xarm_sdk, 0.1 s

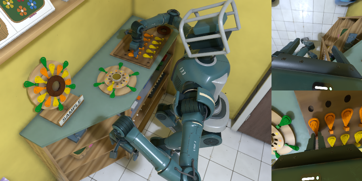R 414 -247 854, 1 1 -100, -22 -98 -1, 10. L 309 445 935, 0 -1 -100, 91 -40 0, 110. Base. Camera 192 827 1840, 12 -61 -78, -97 -23 3
right.set_servo_cartesian([414.2, -247.3, 854.5, -179.3, -0.5, -12.6])
right.set_gripper_position(75)
left.set_servo_cartesian([309.3, 444.7, 934.9, 179.8, 0.5, 66.2])
left.set_gripper_position(850)
base.move(0.0, 0.0, 0.0)

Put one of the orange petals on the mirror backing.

right.set_servo_cartesian([420.6, -231.5, 871.5, -179.3, -0.5, -8.1])
right.set_gripper_position(0)
left.set_servo_cartesian([309.3, 444.7, 934.8, 179.8, 0.5, 66.2])
base.move(-0.1, 0.0, 0.0)
